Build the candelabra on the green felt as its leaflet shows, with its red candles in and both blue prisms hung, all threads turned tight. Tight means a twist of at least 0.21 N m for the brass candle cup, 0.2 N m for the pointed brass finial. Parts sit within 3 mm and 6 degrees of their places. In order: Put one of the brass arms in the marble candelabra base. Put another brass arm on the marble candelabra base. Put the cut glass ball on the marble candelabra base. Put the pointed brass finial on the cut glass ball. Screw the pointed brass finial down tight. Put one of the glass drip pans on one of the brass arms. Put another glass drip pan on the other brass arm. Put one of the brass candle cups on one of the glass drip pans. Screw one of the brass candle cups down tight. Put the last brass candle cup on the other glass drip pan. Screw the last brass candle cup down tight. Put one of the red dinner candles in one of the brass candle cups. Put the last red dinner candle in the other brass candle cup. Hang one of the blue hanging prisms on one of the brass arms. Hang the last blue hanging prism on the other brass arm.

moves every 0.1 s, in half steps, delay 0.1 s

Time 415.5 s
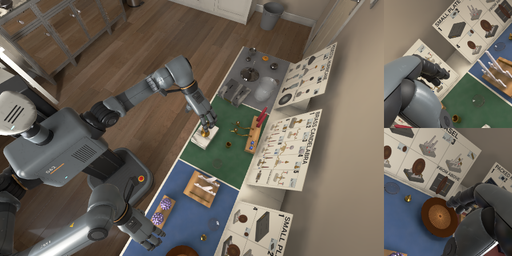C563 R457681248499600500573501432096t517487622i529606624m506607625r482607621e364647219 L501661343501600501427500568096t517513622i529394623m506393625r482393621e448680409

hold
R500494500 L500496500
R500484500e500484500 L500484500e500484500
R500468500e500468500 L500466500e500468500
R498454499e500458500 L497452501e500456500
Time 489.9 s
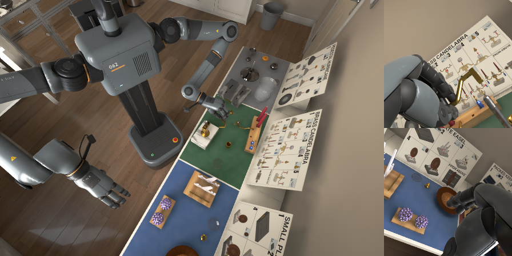C563 R425668279499600501578501438096t517487622i529606623m506607625r482607621e327607330 L535705372556579475427562531003t516463623i524444625m506444624r486457557e538645458

L487502520484506467500
L487502520485506465500
L487502520485504465500e483546508
L488502519484504467500e476552520
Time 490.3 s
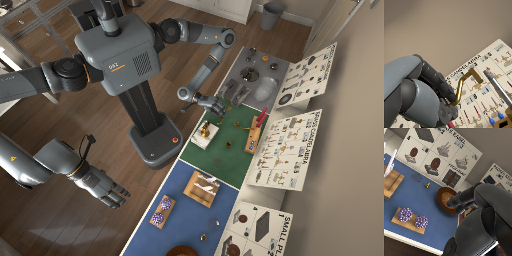C563 R425668278499600501578501438096t517487622i529606623m506607625r482607621e327607330 L533705376573558464448581525003t516463623i524444625m506444624r486457557e536653457

L489504521484504467500e475546524
L491502522483504464500e475542522
L491502520485504465500e474540519
L490504518486506468500e478534517
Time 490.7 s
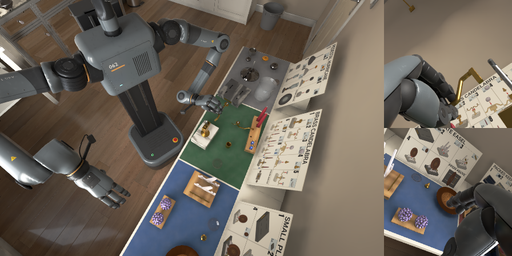C563 R425668279499600501578501438096t517487622i529606623m506607625r482607621e327607330 L531704381583533456472594517003t516463623i524444625m506444624r486457557e531663462

L490504518485506470500e477530512
L484512513487504475500e475534507
L478520506491502481500e472540503
L478524499496502489500e472538505
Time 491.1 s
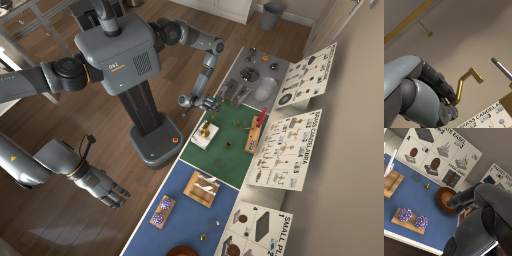C563 R425668278499600501578501438096t517487622i529606623m506607625r482607621e327607330 L528706383586510450493599508003t516463623i524444625m506444624r486457557e526670464

L483520495e475530507
L491512496500500500500e485518504
hold
hold
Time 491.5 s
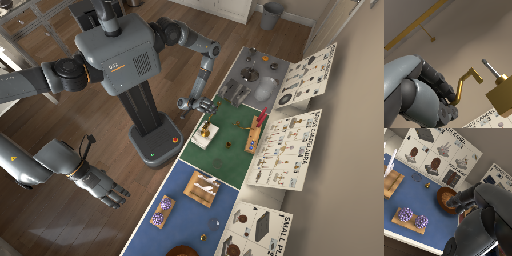C563 R425668279499600501578501438096t517487622i529606623m506607625r482607621e327608330 L525709383586507450496600507003t516463623i524444625m506444624r486457557e521677465

hold
L498502499
L499506497499500497500e489508504
L498510495e484514506
L497512497499502497500e483516504
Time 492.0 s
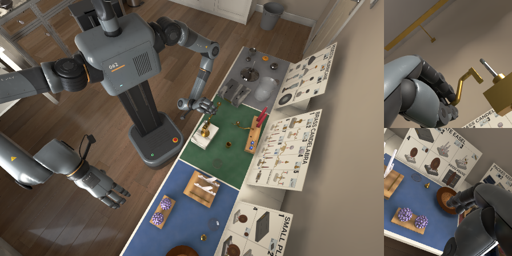C563 R425668278499600501578501438096t517487622i529606623m506607625r482607621e327607330 L524710382586506449497600506003t516463623i524444625m506444624r486457557e520678466

L497514497499502497500e487514501
L499514497499502497500e487514501
L501512498499502497500e486512503
L500506500e488510503
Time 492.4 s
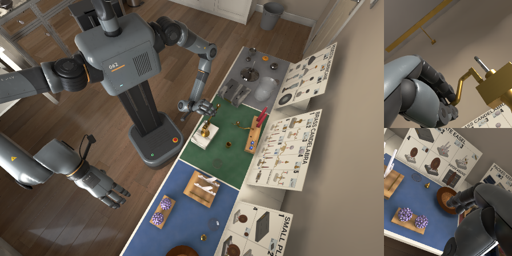C563 R425668278499600501578501438096t517487622i529606623m506607625r482607621e327607330 L524713381585504448499600506003t516463623i524444625m506444624r486457557e516681466

L500504500
L500500500500500500500t501485495
hold
hold
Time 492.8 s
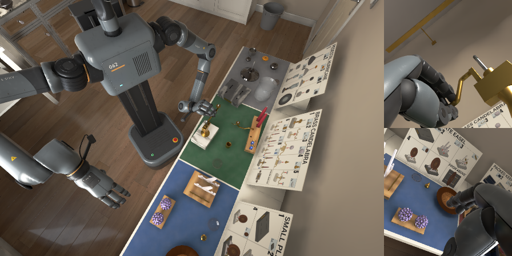C563 R425668279499600501578501438096t517487622i529606623m506607625r482607621e327607330 L524714381585503448499600505003t516463623i524444625m506444624r486457557e515682467

L500500500
L499502502
Le490506509
L499502502
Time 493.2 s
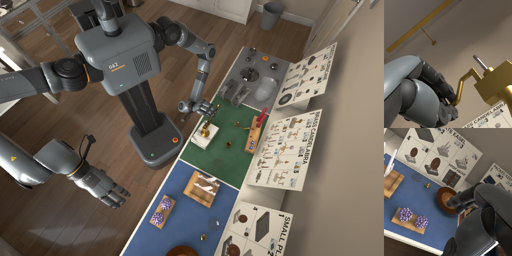C563 R425668278499600501578501438096t517487622i529606623m506607625r482607621e327607330 L524714382585503448499600505003t516463623i524444625m506444624r486457557e515682467

L500504500e486508507
L500504500e483510508
L500504500e486508507
L499506502e489508506
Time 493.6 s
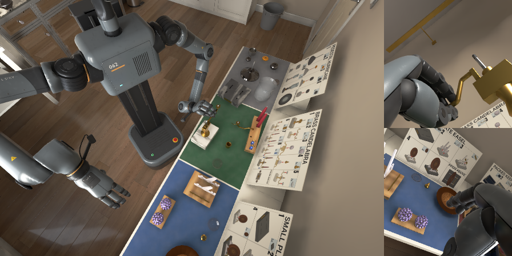C563 R425668278499600501578501438096t517487622i529606623m506607625r482607621e327607330 L524715381585503448499600505003t516463623i524444625m506444624r486457557e512684469

L500506500e488508503
hold
hold
hold
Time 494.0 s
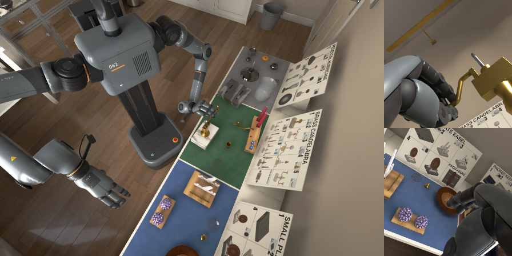C563 R425668278499600501578501438096t517487622i529606623m506607625r482607621e327607330 L524716381585503448499600505003t516464623i524444625m506444624r486457557e510685470

L500502500
L500504500501500498500e493504506
L500508500t503484494e488506508
L500510500503500499500e486506507
L500510500e486506507
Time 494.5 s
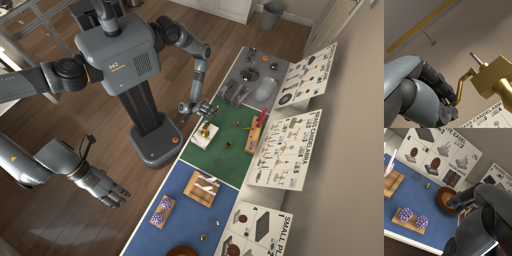C563 R425668278499600501578501438096t517487622i529606623m506607625r482607621e327607330 L524717381585503448500600506003t516464623i524444625m506444624r486457557e508686471

L500510500e487508505
L500510500e487508505
L502510501e485508504
L500506500e488506503
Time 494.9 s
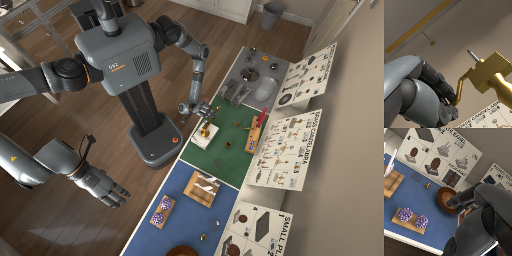C563 R425668278499600501578501438096t517487622i529606623m506607625r482607621e327607330 L524719381585503448500600507003t516464623i524444625m506445624r486457557e505688472

hold
hold
L500502500t501488496i500506497m500506497
Lt500496499i500502499m500502499
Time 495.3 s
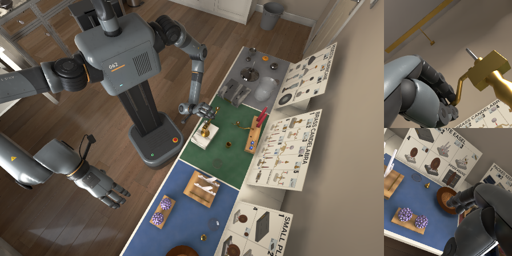C563 R425668278499600501578501438096t517487622i529606623m506607625r482607621e327607330 L524720381585503448500600507003t516464623i524444625m506445624r486457557e504688472

Lt500501500i500499500m500499500
Lt500501500i500499500m500499500
Lt500502500i500499500m500498500
Lt500502500i500498500m500498500
Lt500505500i501493500m500494500r500501501
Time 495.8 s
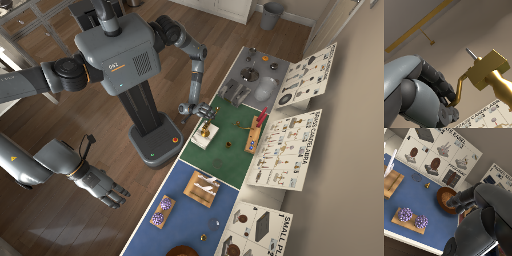C563 R425668278499600501578501438096t517487622i529606623m506607625r482607621e327607330 L524721381585503448500600507007t516466623i524442625m506442624r486457557e504689472

Li501494500r500501505
Lt500502500i500496500r500503506
Lr500502507
Lr500501505
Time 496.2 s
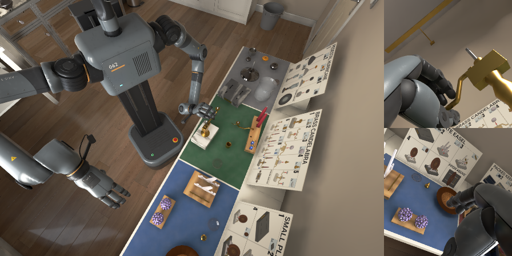C563 R425668278499600501578501438096t517487622i529606623m506607625r482607621e327607330 L524721381585503448500600507017t516470623i525436625m506437624r487460562e504689472

hold
Lr500500502
Lr500500501
hold
L499500502
L491500507
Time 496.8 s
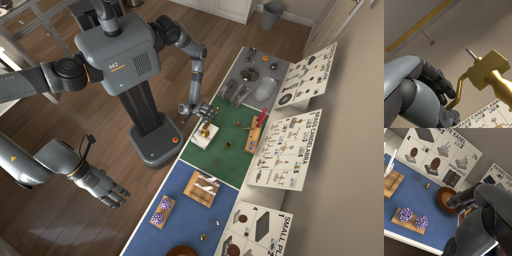C563 R425668278499600501578501438096t517487622i529606623m506607625r482607621e327607330 L524721381585503448500600507017t516470623i525436625m506437624r487460566e504689472

L481500514
L470496520e483502519
L465488522e475500528
L472470519e485490530
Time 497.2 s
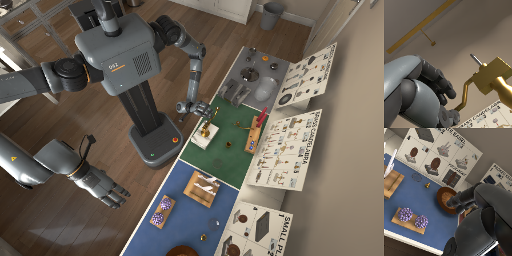C563 R425668278499600501578501438096t517487622i529606623m506607625r482607621e327607330 L519720385585504448500600507017t516470623i525436625m506437624r487460566e502689474

L481450514
L487446510
L491454507
L493466506
